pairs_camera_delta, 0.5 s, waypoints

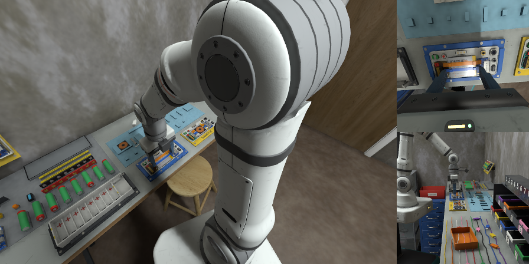R -134 91 629, 0 68 73, 70 -52 49, 73. Camera 557, 0 -68 -73

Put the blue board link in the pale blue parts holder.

position x=+1 y=+8 z=+7 rotation rx=-0.1 ry=+0.1 rz=-0.1
